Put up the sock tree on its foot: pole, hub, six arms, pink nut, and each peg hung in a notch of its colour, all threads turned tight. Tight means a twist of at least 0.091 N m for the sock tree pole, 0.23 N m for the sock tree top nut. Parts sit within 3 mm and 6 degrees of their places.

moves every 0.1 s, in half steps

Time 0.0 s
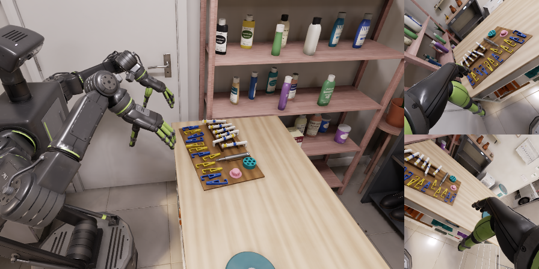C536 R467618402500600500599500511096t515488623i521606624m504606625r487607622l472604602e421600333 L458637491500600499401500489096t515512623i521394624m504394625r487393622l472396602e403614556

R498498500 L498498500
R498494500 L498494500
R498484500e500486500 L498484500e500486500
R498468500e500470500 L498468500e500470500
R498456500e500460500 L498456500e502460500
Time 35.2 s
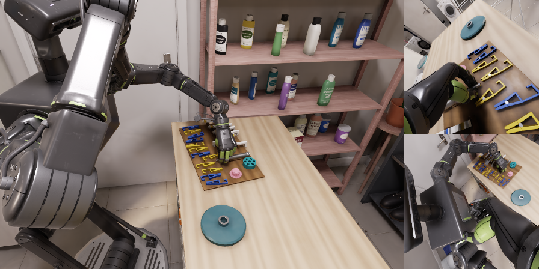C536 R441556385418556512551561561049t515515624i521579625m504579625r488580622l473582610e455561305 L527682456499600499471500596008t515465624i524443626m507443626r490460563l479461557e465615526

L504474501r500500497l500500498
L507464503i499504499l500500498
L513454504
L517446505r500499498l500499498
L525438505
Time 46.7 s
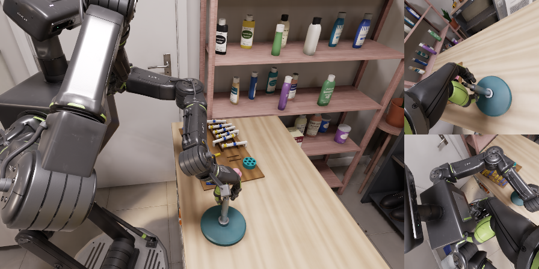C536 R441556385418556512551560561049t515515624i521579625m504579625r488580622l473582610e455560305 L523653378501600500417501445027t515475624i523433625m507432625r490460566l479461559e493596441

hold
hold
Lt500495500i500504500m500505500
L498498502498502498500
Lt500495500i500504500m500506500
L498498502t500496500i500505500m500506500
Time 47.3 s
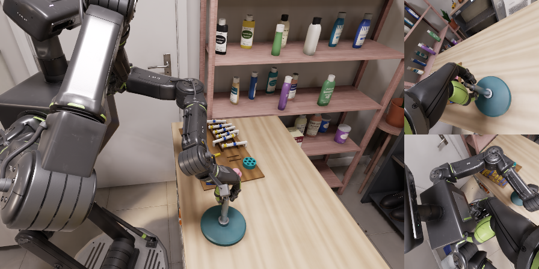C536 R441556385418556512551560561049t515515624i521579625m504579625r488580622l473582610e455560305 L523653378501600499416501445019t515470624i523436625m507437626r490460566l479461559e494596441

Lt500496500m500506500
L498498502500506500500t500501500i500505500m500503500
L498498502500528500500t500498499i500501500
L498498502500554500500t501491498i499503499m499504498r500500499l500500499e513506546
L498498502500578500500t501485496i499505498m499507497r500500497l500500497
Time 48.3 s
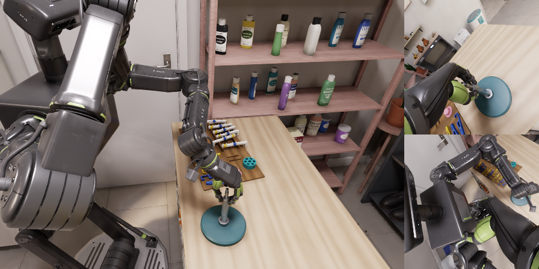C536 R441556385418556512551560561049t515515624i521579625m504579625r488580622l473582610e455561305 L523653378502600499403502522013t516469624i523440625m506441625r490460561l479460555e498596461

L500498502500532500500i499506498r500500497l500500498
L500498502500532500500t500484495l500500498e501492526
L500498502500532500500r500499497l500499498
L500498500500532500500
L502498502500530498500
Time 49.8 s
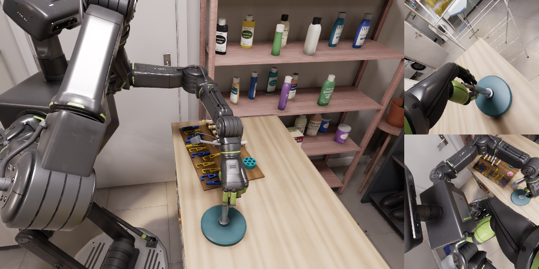C536 R441556385418556512551560561049t515515624i521579625m504579625r488580622l473582610e455561305 L523653378502600500491501600013t516469624i524440625m506441625r490458556l478459551e497597473

L500498500500576502500
L500498500500584500500
L498498500500592500500e493504400
L498498500500588502500
L498498500500576502500
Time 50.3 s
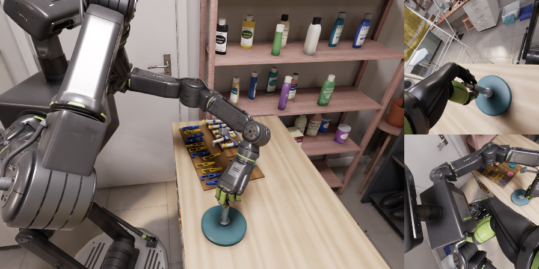C536 R441556385418556512551560561049t515515624i521579625m504579625r488580622l473582610e455560305 L524653378501600499569500572012t516468624i524440625m506441626r490458556l478459551e496601451

L494498501500550502500
hold
L494496501500504500500t497485495i499507498
hold
hold
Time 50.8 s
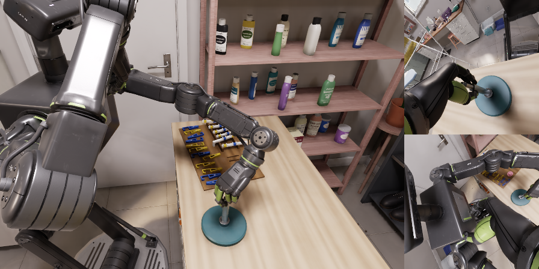C536 R441556385418556512551560561049t515515624i521579625m504579625r488580622l473582610e455560305 L524653378501600499583500555012t515468624i524440625m506440626r490458556l478459551e493600441

L494496499502500502500t498487496
Lt499494498i499503499m500503498
L496496499502500502500t501500500i500499500m500499500
L496496501502494502500t501502500i500497500m500497500
L496496501502472500500t500504500i500495500m500495500
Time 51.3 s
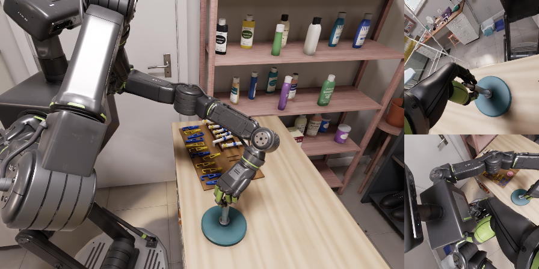C536 R441556385418556512551560561049t515515624i521579625m504579625r488580622l473582610e455560305 L524653378500600500583500556015t515470625i524439625m506440626r490458556l478459551e493600439

L496498503500448498500t500505500i500492500m500492500r500502502l500501502e525508589
L497498505500430498500t499505499i500494500r500502506l500501503
L497498505500416500500t500502500i500497500l501503504
L496498503498412500500m500499500l501501505e508488592
L498498500498416498500t500499500r500500502
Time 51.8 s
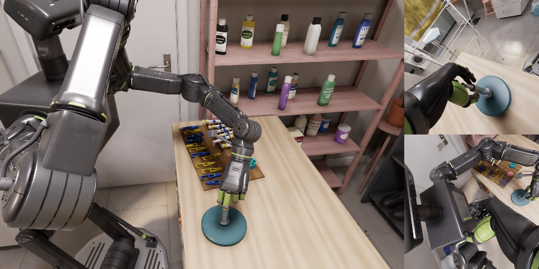C536 R441556385418556512551560561049t515515624i521579625m504579625r488580622l473582610e455560305 L524653378501600501529499596029t515475624i524432625m506432626r490460562l479461556e497600466

L498498500500422498500r500500502l500499503e503454546
L498496498498426498500t500499500l500500502
L498496500498432500500r500500502
L498498500498436500500r500500502e499476506
Re502502502 L498498500500432500500l501500501e500514500
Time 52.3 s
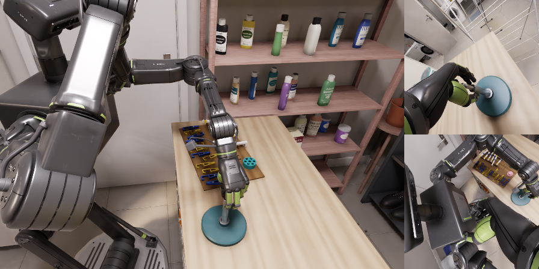C536 R441556385418556512551560561049t515515624i521579625m504579625r488580622l473582610e455561305 L523653377501600501463500593027t515474624i524432625m506432626r490460565l478461559e498588473

Re502502502 L498500500500426500500e501548494
L500498502498420498500e500552478
L500496502498410498500
L498496502500402498500
L496498501500398500500e496506419
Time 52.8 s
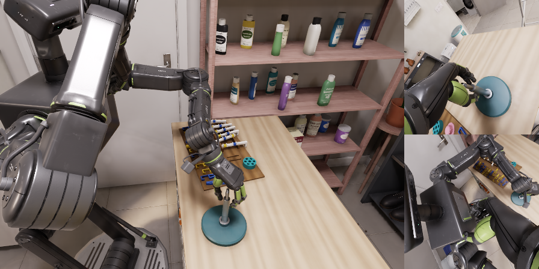C536 R441556385418556512551560561049t515515624i521579625m504579625r488580622l473582610e455561305 L524653377501600500412501547027t515474624i524432625m506432626r490460566l479461560e498597465

L496498501500396500500
L498496502502396500500
L496498503502396502500e477506405
L494498503502396502500
L497498505502400500500
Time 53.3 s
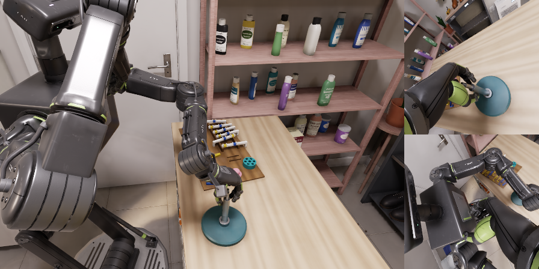C536 R441556385418556512551560561049t515515624i521579625m504579625r488580622l473582610e455561305 L524653377501600500417501444027t515474624i524432625m506432626r490460566l479461560e493600440

L495500505502412500500e466496417
L494498503500432500500
L496494503500462500500
L497498505
hold
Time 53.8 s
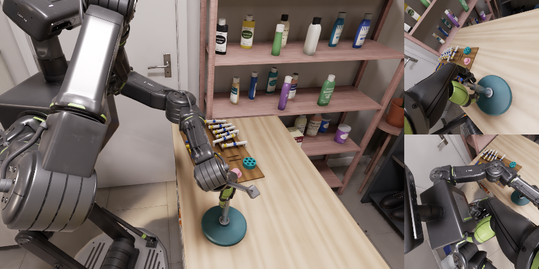C536 R441556384418556512551560561049t515515624i521579625m504579625r488580622l473582610e455560305 L523653377500600501456501410027t515474624i524432625m506432626r490460566l479461560e487600427

hold
hold
Lt500499500m500502500
L500498502498500498500t500495500i500504500m500506500
L502498502497500496500
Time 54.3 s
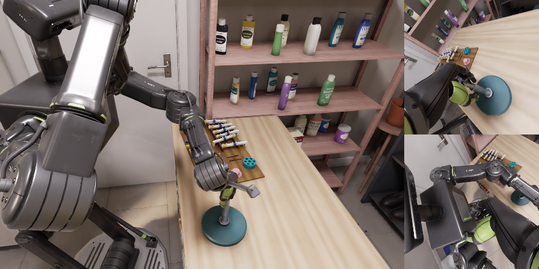C536 R441556384418556512551560561049t515515624i521579625m504579625r488580622l473582610e455561305 L523653378501600500456500410022t515472624i524434625m506435626r490460566l479461560e487600427

Lt500495500i500504500m500506500
Lt500496500i500504500m500506500
L498498502498502500500t500496500i500504500m500506500
L498498502500508500500t500501500i500505500m500501499
L498498502500530500500i500505500e513492524
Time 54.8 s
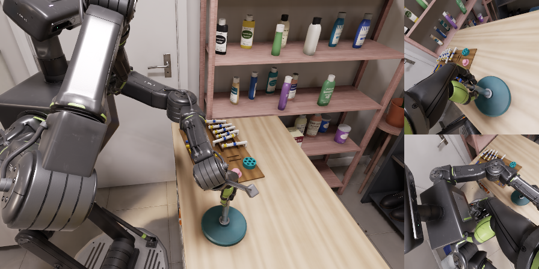C536 R441556385418556512551560561049t515515624i521579625m504579625r488580622l473582610e455561305 L524653378501600500453500412015t515469625i524439625m506439627r490460566l479461560e487600428

L498500502500556500500t500497499i499500500m500504498
L498498502500580500500t500490498i499502499m500507498r500500499l500500499
L498498500500594500500t501486496i499504498m500508497r500500497l500500497e532480579
L498500502500600500500t500486496i499506498m500508497
L498500502500596500500t500485496m500509497r500500497e521504588
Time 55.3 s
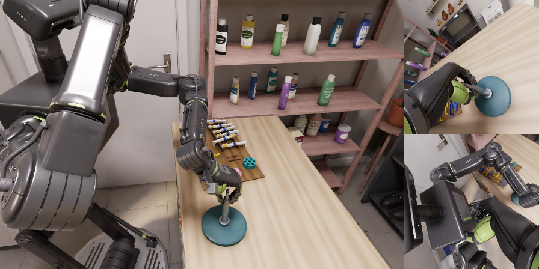C536 R441556385418556512551560561049t515515624i521579625m504579625r488580622l473582610e455561305 L524653378501600500402501478013t516468625i524441625m506440625r490460563l479461557e495595447

L500498500500572498500t500484495i499506498r500500497l501499498
L500498500500548498500t500483495m499510496l501499498
L500498502500536500500t500485495i499504498m499508496r500500497l501499498
L500498502500532500500t500483495i499505498m499509496r500499497l500500498
L500498502500532500500t500482494l500500498
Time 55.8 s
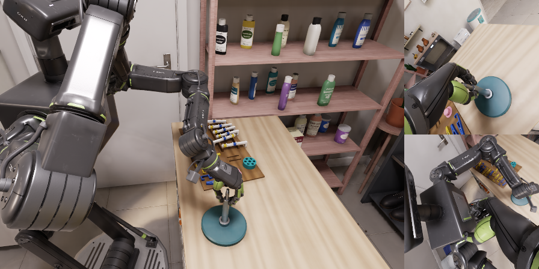C536 R441556385418556512551560561049t515515624i521579625m504579625r488580622l473582610e455561305 L524653377502600500402502519012t516468625i524441625m506441626r490460559l479460554e497596460

L500500502498538500500r500499497l500500498
L500500502500562500500l500499498e501496549
L502500502500582500500
L502500502500566500500e499492539
L502500502498540500500r500498499l500499499
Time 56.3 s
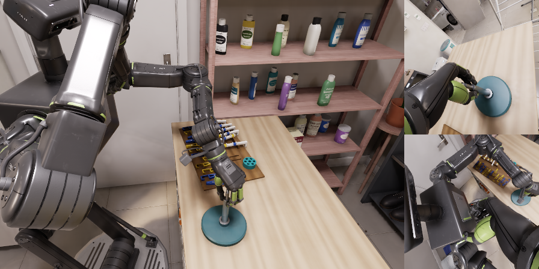C536 R441556385418556512551560561049t515515624i521579625m504579625r488580622l473582610e455561305 L523654377502600500429501571012t516468625i524441625m506441625r490459557l478459552e498595471

L502500500498528500500
L502500500500524500500
L502500502500524500500
L502500502500524500500
L502500502500524500500
